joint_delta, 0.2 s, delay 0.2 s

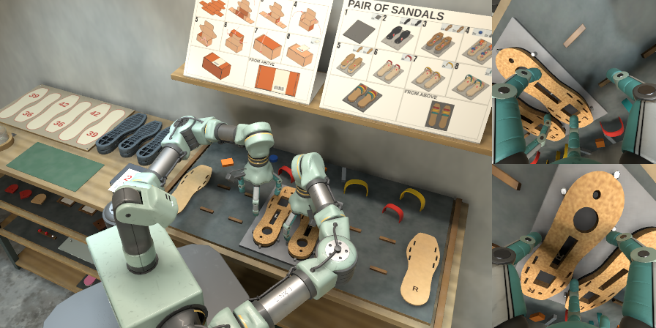R joints 96 1 -83 74 -129 121 84, 520 61 47, 1 0 -100, -60 80 0, 110, tips 0 -63 147, 55 31 147, -55 32 146. L joints 94 42 -72 110 -132 138 130, 450 205 86, 0 0 -100, -37 93 0, 110, tips 0 63 147, 55 -31 146, -55 -32 146. Torso joints 181. Base. Camera -70 -637 1076, 37 66 -65, 86 -51 -2

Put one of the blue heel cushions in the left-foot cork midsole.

R525498501487513514485501t500499500i500501500m501500500 Lt500500500i500500500m500500500 B500500500
